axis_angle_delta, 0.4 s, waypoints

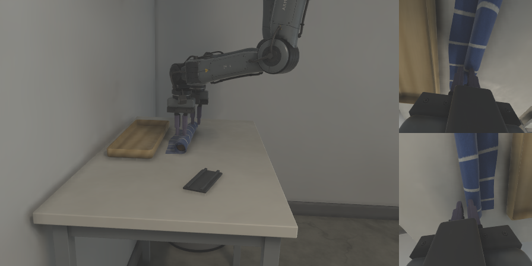R 321 -112 55, 0 0 -100, 100 -3 0, 14. L 363 43 51, 0 0 -100, -100 3 0, 14. Base. Camera 236 1229 374, 5 -96 -26, -100 -6 3

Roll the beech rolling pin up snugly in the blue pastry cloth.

right position: 4.0 0.2 -1.0; rotation: -0.39 0.13 -0.91 0.3
left position: 3.0 -0.3 1.0; rotation: -0.44 -0.39 -0.81 0.2; gripper: 5.4
base: 0.0 0.0 0.0
